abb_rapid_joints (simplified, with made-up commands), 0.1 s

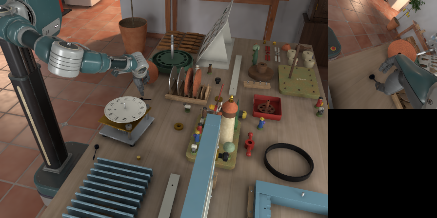R joints 84 26 -112 88 118 -42 -76, 489 44 857, 15 2 -99, -44 90 -5, 33, tips 15 24 124, 23 71 126, 6 72 125, -10 40 66, -22 39 60. Torso joints 735. Base. Camera 888 -1003 1622, -21 76 -62, 97 25 -2
MoveAbsJ [83.7,26.1,-111.8,88.0,118.0,-42.1,-75.5], v10, fine, tool0;
g_MoveTo 32.5;
Set_thumb [15.3,23.9,124.3];
Set_index [23.5,70.7,125.5];
Set_middle [6.3,72.2,125.3];
Set_ring [-9.7,40.3,65.8];
Set_little [-21.5,39.1,59.5];
Set_torso [734.6];
Set_base [0.0,0.0,0.0];

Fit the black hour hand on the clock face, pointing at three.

MoveAbsJ [81.7,20.9,-109.0,76.9,126.8,-56.9,-87.4], v500, fine, tool0;
g_MoveTo 26.0;
Set_thumb [15.3,27.9,123.3];
Set_index [23.5,66.7,124.5];
Set_middle [6.3,67.2,124.3];
Set_ring [-9.7,40.3,64.8];
Set_little [-21.5,39.1,58.5];
Set_torso [732.4];
Set_base [-0.1,-0.1,0.0];
